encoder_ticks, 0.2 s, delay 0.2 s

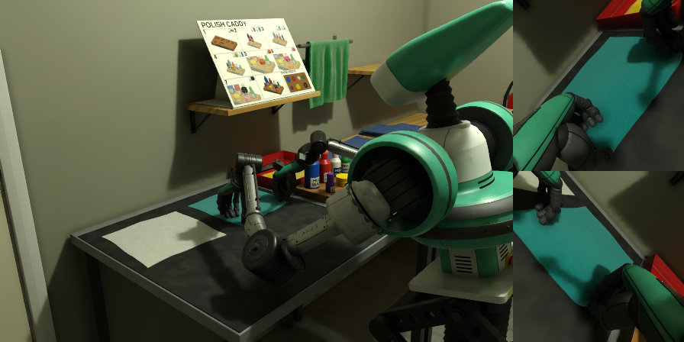R joints 61 31 -44 98 38 -77 26, 620 -105 818, 2 0 -100, 95 30 2, 0, tips 17 44 122, 22 59 125, 5 59 125, -13 54 122, -28 56 110. L joints 60 26 -40 95 36 -79 21, 627 94 818, 1 0 -100, -94 34 -1, 42, tips 15 -19 124, 21 -75 125, 4 -75 125, -13 -76 122, -27 -78 109. Torso joints 160. Base. Camera -302 976 1365, 66 -69 -30, -73 -69 -3
2742,2404,1545,3161,2478,1174,2346,0,17,44,122,22,59,125,5,59,125,-13,54,122,-28,56,110,2727,2347,1592,3124,2459,1154,2284,42,15,-19,124,21,-75,125,4,-75,125,-13,-76,122,-27,-78,109,160,0,0,2048

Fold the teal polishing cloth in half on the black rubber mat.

2742,2402,1544,3158,2479,1175,2345,0,19,64,112,20,45,119,4,52,122,-13,54,122,-28,57,110,2726,2346,1591,3122,2459,1157,2283,29,16,-30,123,21,-70,125,4,-73,125,-12,-71,122,-27,-73,109,160,0,0,2048
